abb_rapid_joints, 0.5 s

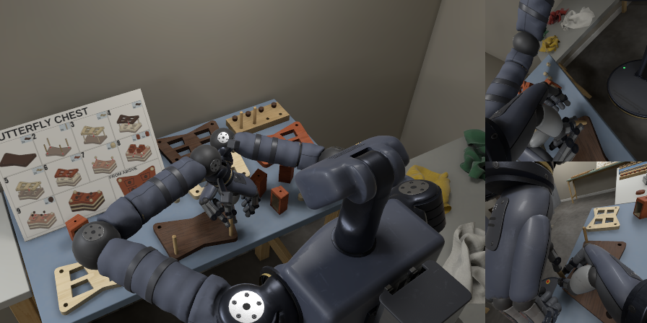R joints 63 14 -63 69 117 -95 -17, 421 25 68, -80 -4 -60, 0 100 -6, 1, tips 15 33 125, 16 53 126, 7 44 66, -10 42 59, -22 40 54. L joints 92 30 -90 109 105 -64 -28, 408 -1 98, 4 12 -99, 25 96 13, 32, tips 15 -23 124, 21 -70 125, 4 -70 125, -12 -71 122, -27 -72 109. Torso joints 673. Base. Camera -297 500 1147, 57 -42 -71, -58 -81 1
T_ROB_R: MoveAbsJ [62.7,13.8,-63.4,68.7,117.5,-94.8,-16.8], vmax, fine, tool0;
T_ROB_R: g_MoveTo 0.6;
T_ROB_R: Set_thumb [14.5,32.7,125.0];
T_ROB_R: Set_index [16.4,52.5,125.8];
T_ROB_R: Set_middle [6.6,44.0,66.3];
T_ROB_R: Set_ring [-10.0,41.5,59.3];
T_ROB_R: Set_little [-21.6,40.2,53.6];
T_ROB_L: MoveAbsJ [91.7,29.9,-90.0,109.4,104.7,-63.6,-28.4], vmax, fine, tool0;
T_ROB_L: g_MoveTo 31.7;
T_ROB_L: Set_thumb [14.6,-23.3,124.1];
T_ROB_L: Set_index [20.9,-69.8,125.3];
T_ROB_L: Set_middle [4.1,-70.2,124.8];
T_ROB_L: Set_ring [-12.4,-70.9,121.7];
T_ROB_L: Set_little [-27.3,-72.4,109.3];
Set_torso [672.8];
Set_base [0.0,0.0,0.0];

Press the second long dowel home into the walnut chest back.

T_ROB_R: MoveAbsJ [63.0,13.5,-63.3,67.9,117.6,-95.2,-17.0], vmax, fine, tool0;
T_ROB_R: g_MoveTo 0.1;
T_ROB_R: Set_thumb [17.8,43.7,121.9];
T_ROB_R: Set_index [17.3,47.3,124.1];
T_ROB_R: Set_middle [6.5,44.0,66.3];
T_ROB_R: Set_ring [-10.4,41.0,59.9];
T_ROB_R: Set_little [-21.0,40.2,53.8];
T_ROB_L: MoveAbsJ [89.4,30.3,-90.9,108.9,103.8,-62.3,-30.0], vmax, fine, tool0;
T_ROB_L: g_MoveTo 28.8;
T_ROB_L: Set_thumb [16.8,-26.4,125.3];
T_ROB_L: Set_index [20.9,-69.8,125.2];
T_ROB_L: Set_middle [4.1,-70.4,124.9];
T_ROB_L: Set_ring [-12.5,-71.2,121.7];
T_ROB_L: Set_little [-27.3,-72.3,109.2];
Set_torso [671.6];
